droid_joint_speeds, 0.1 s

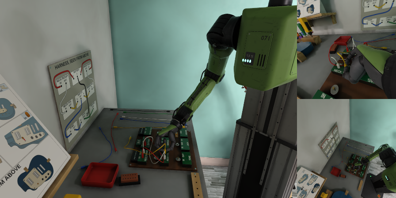R joints -45 29 107 -5 80, 280 -253 841, 40 55 -74, 83 -56 3, 0, tips 17 35 106, 21 54 109, 7 45 62, -10 44 56. Torso joints 824. Base. Camera 726 322 1412, -49 -78 -38, -84 54 -2

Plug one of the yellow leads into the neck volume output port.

[0.00, -0.01, -0.01, 0.01, -0.01, 1.00, 0.001, 0.024, -0.016, 0.011, -0.023, -0.018, 0.000, 0.000, 0.000, 0.000, 0.000, 0.000, 0.000, 0.000, 0.000, 0.00]
